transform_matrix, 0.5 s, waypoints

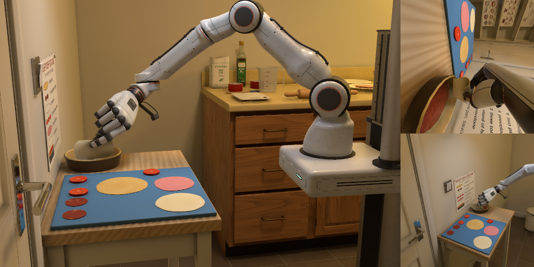R 789 -110 91, 81 13 -57, -16 99 -1, 0, tips 22 71 173, 21 94 177, 9 64 89, -14 61 79, -31 59 72. Base. Camera 630 1332 451, -12 -97 -23, -99 13 -1
matrix: -0.561 -0.156 0.813 0.789 -0.093 0.988 0.126 -0.110 -0.822 -0.005 -0.569 0.091; gripper: 0.000; thumb: 0.022 0.071 0.173; index: 0.021 0.094 0.177; middle: 0.009 0.064 0.089; ring: -0.014 0.061 0.079; little: -0.031 0.059 0.072
base: 0.000 0.000 0.000

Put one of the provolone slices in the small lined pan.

matrix: -0.560 -0.159 0.813 0.797 -0.094 0.987 0.129 -0.165 -0.823 -0.004 -0.568 0.042; gripper: 0.001; thumb: 0.023 0.076 0.171; index: 0.023 0.085 0.175; ring: -0.015 0.060 0.080; little: -0.030 0.059 0.073
